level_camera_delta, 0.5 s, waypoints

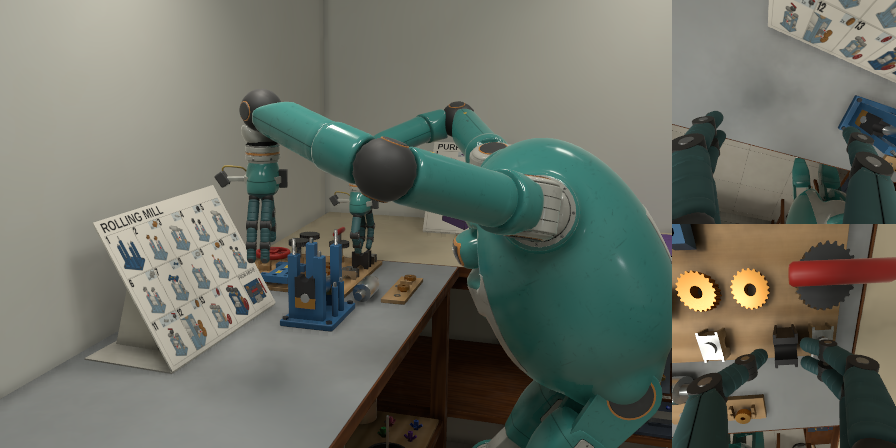R 62 502 1999, 1 100 3, 33 -3 94, 35, tips 0 -27 145, 12 26 146, -12 26 146. L -127 340 1375, 0 100 0, 7 0 100, 126, tips 0 75 145, 12 -74 147, -12 -74 147. Base. Camera 1369, 0 22 98, 100 1 0

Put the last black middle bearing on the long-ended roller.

R500524500501501500501t500500500i500500500m500500500 L500500500 B500500500
